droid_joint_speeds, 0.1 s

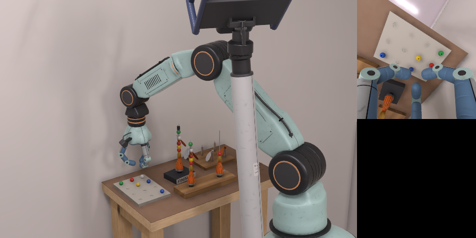R joints -16 35 82 -3 56 18, 540 161 89, 0 0 -100, 100 -1 0, 22, tips 0 -19 133, 16 9 132, -17 9 133. Torso joints 283. Base. Camera -991 1041 937, 77 -53 -36, -57 -82 -2

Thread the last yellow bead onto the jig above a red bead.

[-0.01, 0.24, 0.01, -0.01, -0.25, 0.03, 0.85, 0.000, 0.000, 0.000, 0.000, 0.000, 0.000, 0.000, 0.000, 0.000, 0.000, 0.000, 0.000, 0.00]
